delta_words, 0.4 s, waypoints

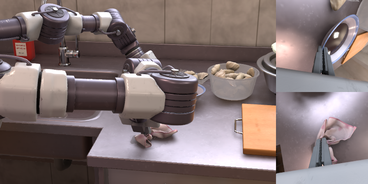R 17 622 1230, 16 82 56, 96 0 -27, 3. L 61 592 1495, 52 82 -24, 74 -57 -34, 2. Camera 627, -1 37 93, 100 2 0

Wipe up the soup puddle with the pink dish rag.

R left 44 down 1 away 22 tipaway 2 close 3 L right 0 tipaway 0 close 2
